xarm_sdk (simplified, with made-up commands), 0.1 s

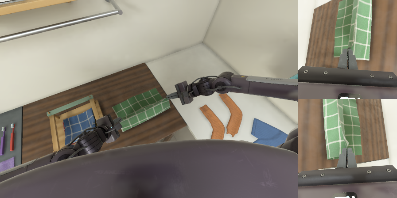R 452 -173 909, 26 64 -72, 80 27 54, 2. L 352 112 910, 62 -33 -71, -78 -29 -55, 2. Base. Head -8 60. Camera 120 -10 1499, 49 -7 -87, -14 -99 0
right.set_servo_cartesian([451.7, -172.8, 908.7, 143.3, -26.2, 127.0])
right.set_gripper_position(13)
left.set_servo_cartesian([351.6, 112.4, 909.9, -142.5, -26.1, -88.3])
left.set_gripper_position(14)
base.move(0.0, 0.0, 0.0)
head.move(-7.9, 60.1)

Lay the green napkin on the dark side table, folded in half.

right.set_servo_cartesian([461.8, -170.7, 899.8, 150.5, -30.2, 124.6])
right.set_gripper_position(22)
left.set_servo_cartesian([359.8, 119.3, 900.1, -150.5, -30.2, -86.0])
left.set_gripper_position(22)
